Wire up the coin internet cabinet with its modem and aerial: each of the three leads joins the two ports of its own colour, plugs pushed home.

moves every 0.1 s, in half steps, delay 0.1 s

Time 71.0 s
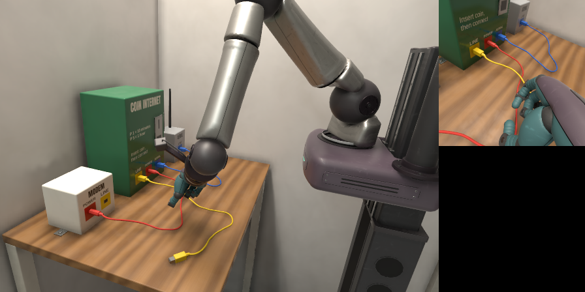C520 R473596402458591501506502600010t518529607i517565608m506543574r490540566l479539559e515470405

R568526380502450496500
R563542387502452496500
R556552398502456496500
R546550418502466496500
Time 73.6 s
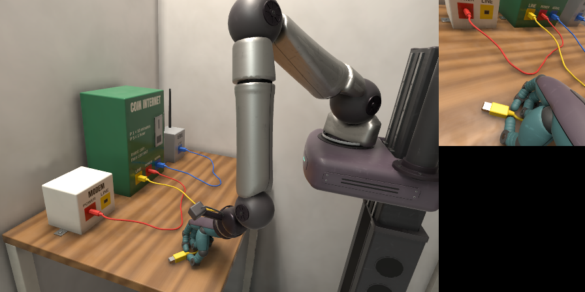C520 R484615375466593484457500590003t518534606i518559608m506543574r490540566l479539559e512485384

Rt499503500i500495500
R503502501t500503498i501496498r500500499
Rt501509496i502491495m500500497r500500497l500501498
Rt501512493i502488492l501500497
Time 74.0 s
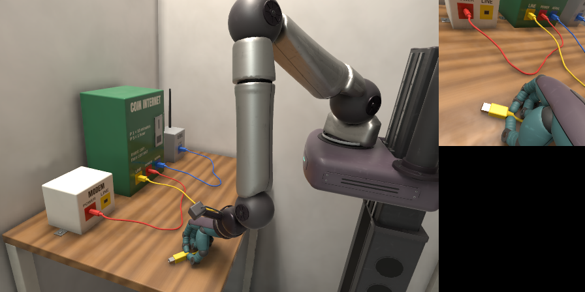C520 R484615375466593484457500590000t518535606i519555608m506543574r490540566l479539559e512485384

Rm500500497r500500497l501501497
Ri501490494m500500497r500500497l501501498
Rt501507497i500493496m500500497r500500497l501500498
Rt501508497i500492496m500500497r500500497l500500498
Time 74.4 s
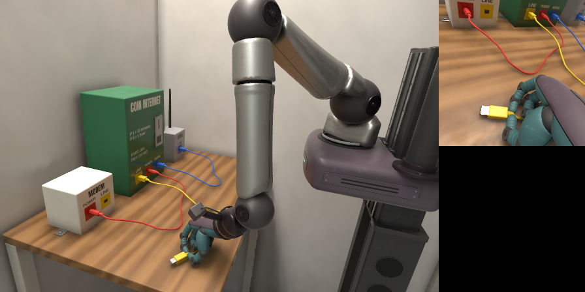C520 R485616375466593484457500590000t518537605i521553607m506543570r490540562l479540556e512485384

Rt501510496i500491495m500500497r500500497l500500498
Rt501511494i498490494m500500497l500500498
Rt501512494m500500497r500501498l500501498
Ri500489493
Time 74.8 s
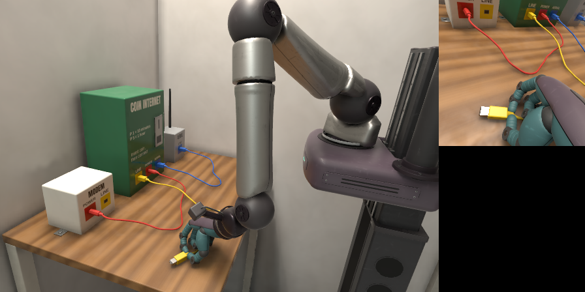C520 R485615375466593484457500590000t518537605i521553607m506544566r491540559l479540553e512485384

R501492504500502500500m500501498r499501498l500501499
R496480505500504500500
R488456511500510500500t501510495i500490494r499501499l500501499
R480432516498516501500t501506498i500494497m500501499
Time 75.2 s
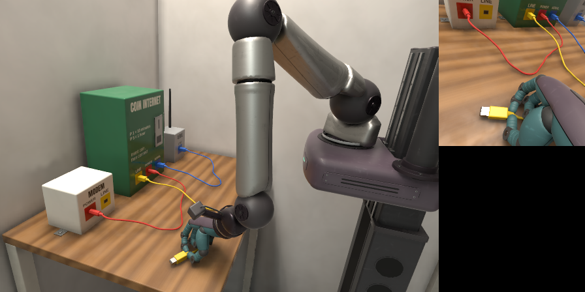C520 R484615375466593484458500591000t517537605i520553607m506544563r490541557l478541552e512484384

R466418525498526501500t501505498r500502499
R453422534498536501500
R442438540498544501500i500494497
R437458543498548501500
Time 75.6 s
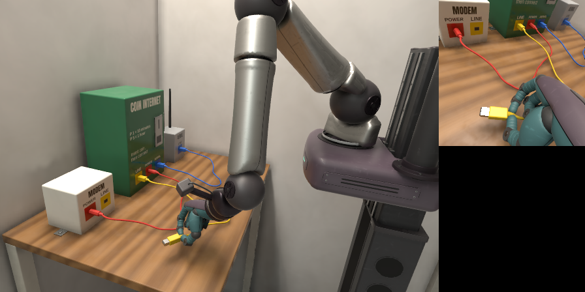C520 R479603378464592488470500595000t517537606i520553608m506545563r490543556l478542551e515475391

R436478544498548501500
R434488545498548501500
R434496545499548503500
R434498545499550503500
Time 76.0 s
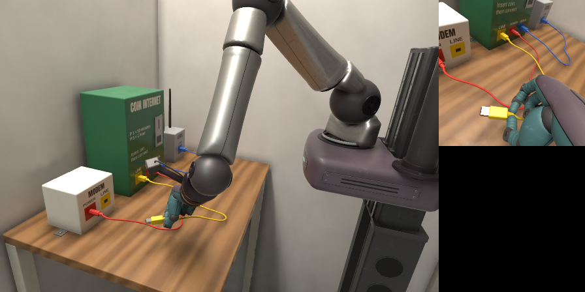C520 R468598386461592497496501600000t517537606i519553608m506545562r490543556l478542551e513475397

R434502545499550503500
R434504545498548501500
R434510545498548501500
R434516545498548501500
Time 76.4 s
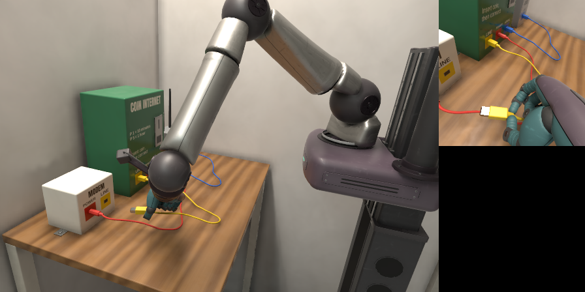C520 R457599393461592508523502597000t517537606i519553608m506545562r490543556l478542551e509481400

R436524544499548503500
R439528542499546503500
R447528536499538503500t502506497i501493496
R459526528498530501500t502508496i501492495
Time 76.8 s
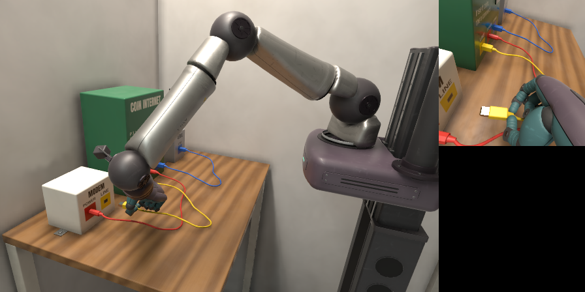C520 R446602400464592517548502588000t517537606i519553608m506545562r490543556l478542551e503492403

R473518521498520501500t502509496i501491495
Rt502508497i502492496
R496502505t501506498i501494497
hold
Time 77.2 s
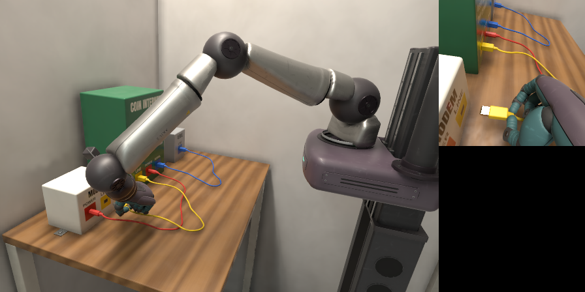C520 R441606404467592522560503580000t517537606i519553608m506545562r490543556l478542551e500501404

hold
hold
hold
R493498505504496502500
R485496510507490503500
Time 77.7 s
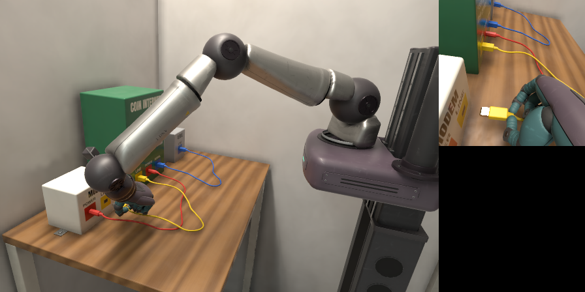C520 R440606404466592522560503580000t516537607i519553608m506545562r490543556l478542551e500501404

R479496512507488503500
R477496513507490503500
R481496511504494502500
R484498509
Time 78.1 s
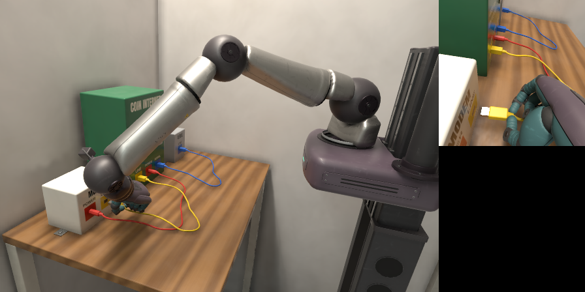C520 R437605406464590523556501583000t516537607i519553608m506545562r490543556l478542551e500502403

R487498506501498502500
R490498507
R493496505
R495496503
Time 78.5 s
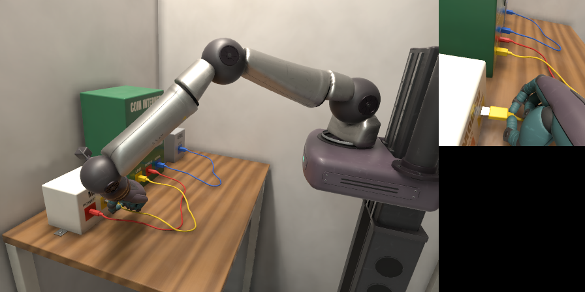C520 R434605407463590523555501584000t516537606i519553608m506545562r490543556l478542551e500504403

R494494502t502507497i501493496
R494494502499500503500t503508496i502492495
R493494500501500504500t503509495i502491494
R491492501502500506500t503511494i502489493
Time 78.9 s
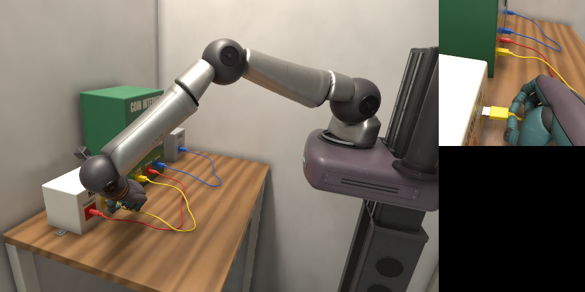C520 R434605407463590523555501584000t516537606i520553608m506545562r490543556l478542551e500504403

Rt503512494i501488493
Rt503513493i501487492
hold
hold
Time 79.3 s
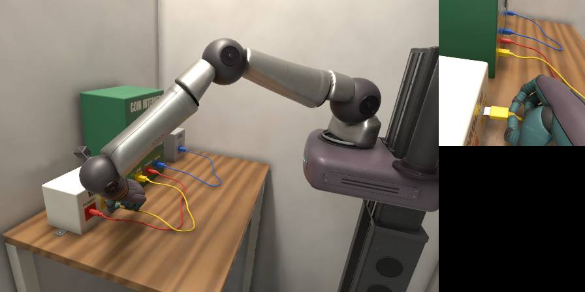C520 R433605407461589524555501584000t515538606i519553608m506545562r490543556l478542551e500504402

R492496503499500503500
R488496503501500504500
R486496505503500508500e501506487
R486496505503500508500
R483494504502500511500
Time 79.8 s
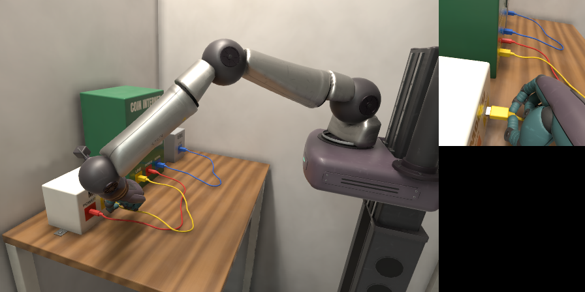C520 R433605407460588525555502584000t515538606i519553608m506545562r490543556l478542551e500504402

R480494506
R478494507
R477494509
R477492509
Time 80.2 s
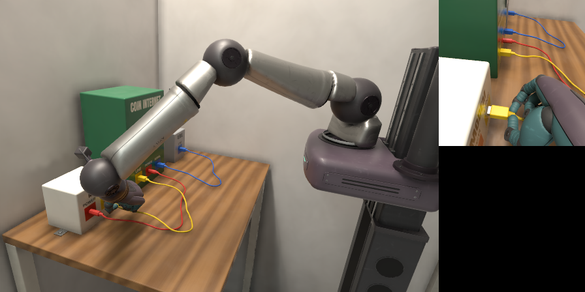C520 R432605407457587525555503584000t515538606i519554608m506545562r490543556l478542551e500505400

hold
hold
hold
R480496509
R476494511
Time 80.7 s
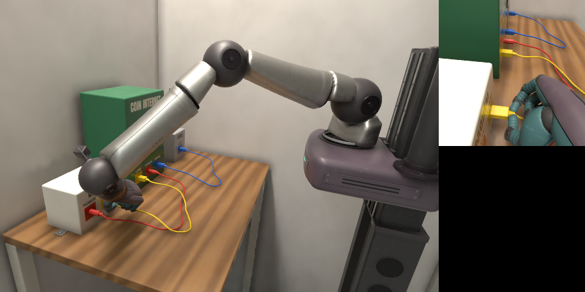C520 R431605407457586526555503584000t515539605i519555608m506545562r490543556l478542551e500505400

hold
hold
hold
R487496506t504510495i503486493
R496498505t504506497i502491495m500499503r500499502l500499501
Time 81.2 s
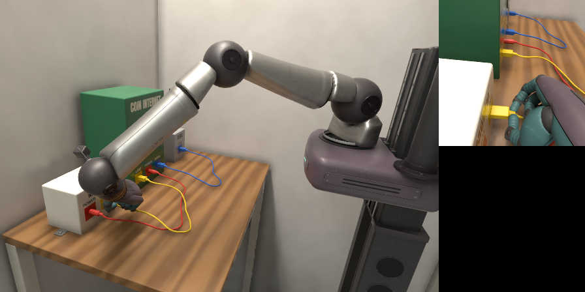C520 R431605407457586526555503584000t515539605i519555608m506545562r490543556l478542551e500505401

R502498503t503497500i500501498m500498507r500498506l501499502
R504498502t502491502i499509500l501498507
R506498501t502490502i498510500m500500506l500498505
R507498500t503489503m500501504r500500502l500499503
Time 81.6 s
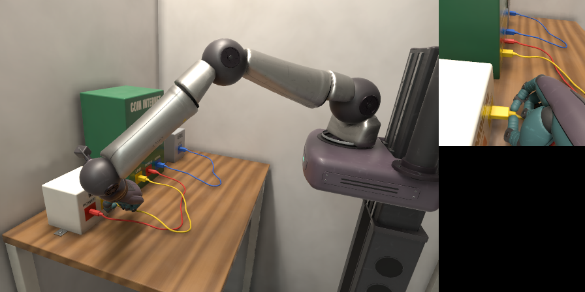C520 R431605407456586526555503584001t515536604i518560607m506543569r490541561l479540556e500504401

R507496500t504491502i500503500m500501503r500500502l500500502
R507492500t503495501m500500503r500500502
R509486499t500501500i500499500r500500502
R511478498r500500502l501500501
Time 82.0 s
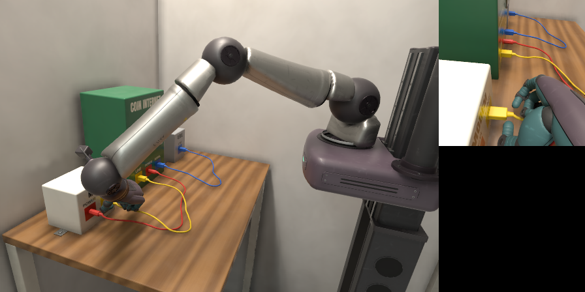C520 R432604407456586525555503584013t519526607i518565608m506544573r490541564l478539558e500503401

R521470495
R533458492r500500502
R555440484l500500501
R575426478
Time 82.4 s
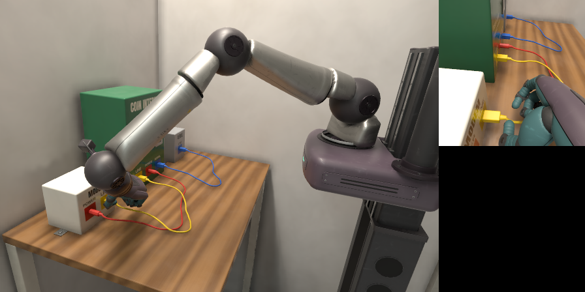C520 R435599406456586525555503584011t518529607i518565608m506544574r490541566l479539559e501499401

R592414471
R602410469e553394493
R606412467e558400492
R602418469
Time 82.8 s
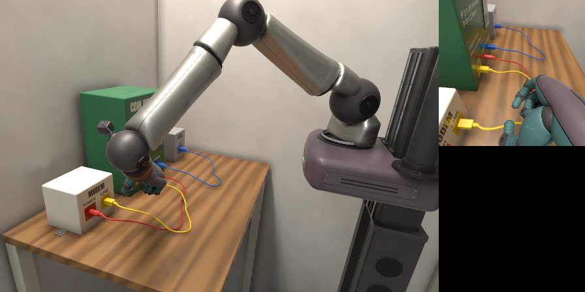C520 R449586401456586525554504584011t518529607i518565608m506544574r490541566l479539560e507483402

R586432473
R564448480
R541468489
hold
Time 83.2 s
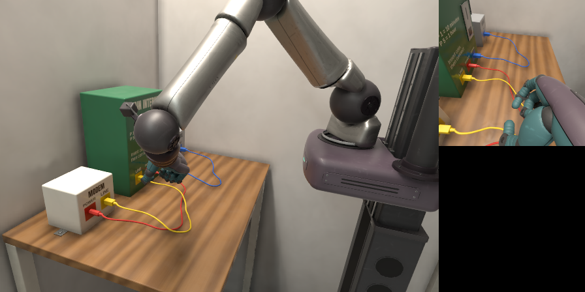C520 R462576397456586525554503584011t518529607i518565608m506544574r490541566l479539560e516470401

hold
hold
hold
hold
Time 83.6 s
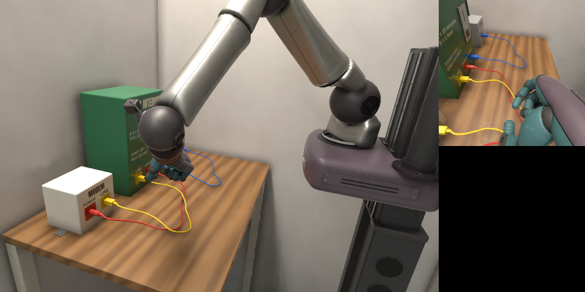C520 R463575396456586525555503584011t518529607i518565608m506544574r490541566l479539560e518468401

hold
hold
hold
hold
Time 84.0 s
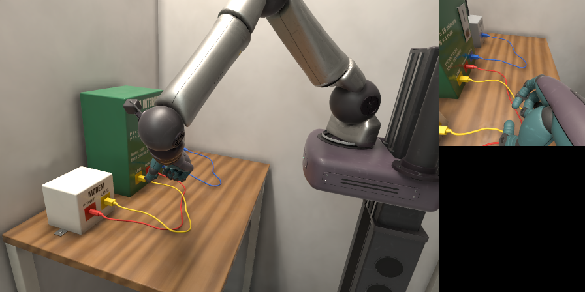C520 R463575396456586525555503584011t518529607i518565608m506544574r490541566l479539560e517468401

hold
hold
hold
hold
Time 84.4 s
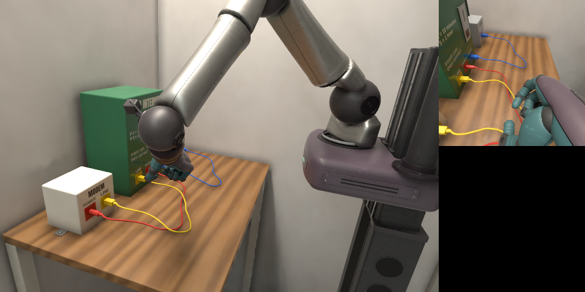C520 R463575396456586525555503584011t518529607i518565608m506544574r490541566l479539560e517468401

done
